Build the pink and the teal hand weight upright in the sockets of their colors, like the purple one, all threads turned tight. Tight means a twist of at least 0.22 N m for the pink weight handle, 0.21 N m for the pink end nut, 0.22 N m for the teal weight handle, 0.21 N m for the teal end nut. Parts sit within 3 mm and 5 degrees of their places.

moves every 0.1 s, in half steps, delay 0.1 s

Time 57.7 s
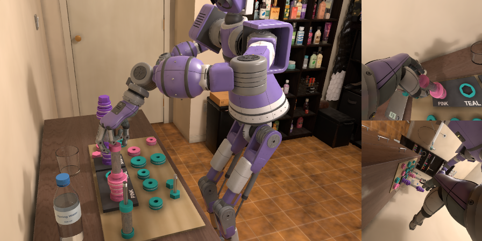C525 R459618627420515442559500419096t515488623i521606624m504606625r487607622e549580686 L453616452500600501577499564046t515484624i524423625m506423626r490460565e543559448

L498498499498392499500
L500502500499392497500e412510557
L500500500499392497500t500495500i500505500m500506500
L501500503499390497500t500489500i500510500m500511500e418508573
L502502504499416497500t500488500i500512500m500513500e438496560
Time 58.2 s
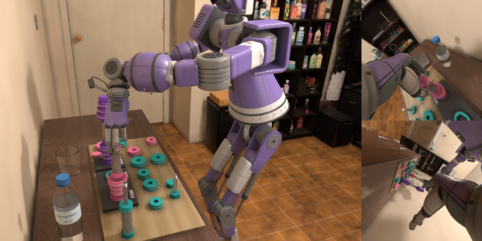C525 R459618627420515442559500419096t515488623i521606624m504606625r487607622e549580686 L452615451499600500478500598044t515483624i524424625m506424626r490460566e520560460

L501502503498476499500t500489500i500512500m500511500
L500500500500534500500t501499500i500500499m500502499
L501502498502576501500t502492498i499501499m500503498r500499499
L500502500502600501500t501486496i499503498m500505496r500500497e573484438
L502502501501606498500t500485496i499506499m500507497
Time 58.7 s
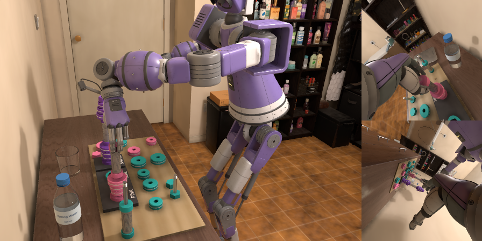C525 R459618627420515442559500419096t515488623i521606624m504606625r487607622e549580686 L452616452500600500471500596031t516477625i524431625m506432626r490460566e519559462

L502502501501608498500t499485496i499508498m500509497r500500497
L500500500502608501500r500500497
L500500500502606501500
L500500500502606501500r500500497
L500500500502602501500e560496478
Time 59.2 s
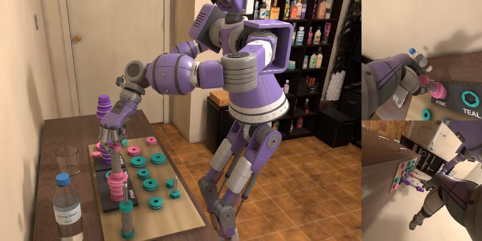C525 R459618627420515442559500419096t515488623i521606624m504606625r487607622e549580686 L452616452501600500565500576029t516475624i524432625m506432625r490460561e540557449

L500500500502592501500r500499497
L500500500502584501500
L499500497502580501500
L499500497502578501500r500499499
L498500499500576500500
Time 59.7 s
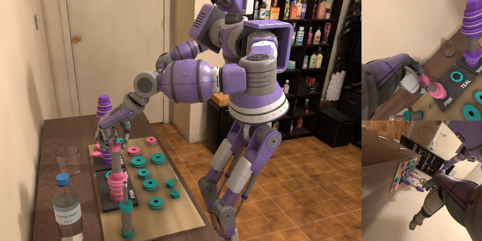C525 R459618627420515442559500419096t515488623i521606624m504606625r487607622e549580686 L453616452501600500600499508029t516476624i524432625m506432625r490459557e550558445

L498498499499582502500
L500500500499586502500t499485496r500499499e448532521
L500500500500590500500
L500500500500592500500
L499500502500576500500t499490498i500505499m500506498
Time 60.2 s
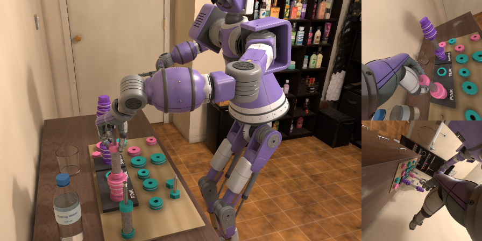C525 R459618627420515442559500419096t515488623i521606624m504606625r487607622e549580686 L453616452500600500578500438029t516476624i524432625m507432626r490457556e539564450

L499500502500530500500t500498500i500501500m500501500
L500500500498478499500t500501500i500499500m500499500
L503500499497432498500t500501500i500498500m500498500
L503500499498408499500t501501500i500498500m500498500e594488452
L502500501502406501500t501502500i500498500m500497500
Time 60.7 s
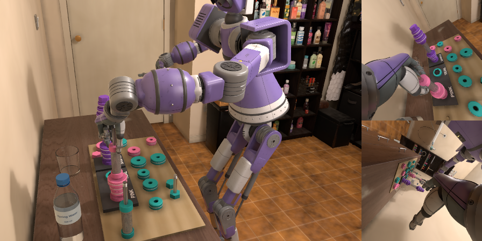C525 R459618627420515442559500419096t515488623i521606624m504606625r487607622e549580686 L452616452500600499567499426033t515478625i524430625m507431626r490457556e536565451

L501500503502410501500t500506500i500494500m500493500r500501503
L499498502500416500500i500494500r500502506
L500500500500420500500r500503507
L500500500502420501500r500501506
L500500500500416500500m500500499r500500504
